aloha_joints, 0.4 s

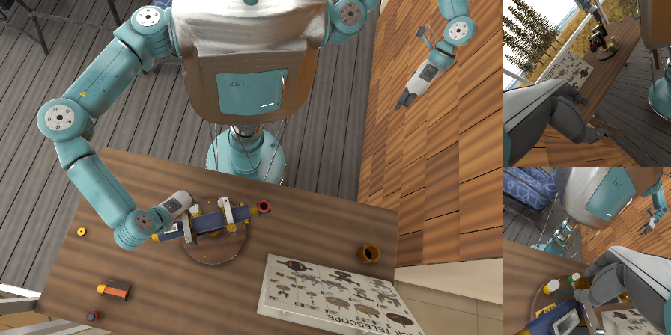R joints 93 44 -103 80 129 -83 -103, 435 -227 233, 0 1 -100, -66 75 1, 15, tips 15 26 124, 16 68 125, 7 44 74. L joints 67 141 -84 129 137 -50 -73, 171 460 304, 0 0 -100, -77 64 0, 33, tips 15 -14 124, 15 -80 125, 6 -44 74. Torso joints 400. Base. Camera 645 -72 1122, -34 6 -94, 10 99 2
[1.170, 2.453, -1.474, 2.248, 2.396, -0.877, -1.266, 0.35, 0.015, -0.014, 0.124, 0.015, -0.080, 0.125, 0.006, -0.044, 0.074, 1.621, 0.776, -1.793, 1.398, 2.260, -1.445, -1.797, 0.16, 0.015, 0.026, 0.124, 0.016, 0.068, 0.125, 0.007, 0.044, 0.074, 0.400, 0.000, 0.000, 0.000]

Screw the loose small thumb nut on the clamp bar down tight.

[1.171, 2.453, -1.479, 2.248, 2.395, -0.875, -1.268, 0.35, 0.015, -0.014, 0.124, 0.016, -0.080, 0.125, 0.006, -0.044, 0.074, 1.623, 0.843, -1.795, 1.475, 2.254, -1.320, -1.623, 0.10, 0.015, 0.030, 0.124, 0.015, 0.064, 0.125, 0.007, 0.044, 0.073, 0.401, 0.000, 0.000, 0.000]
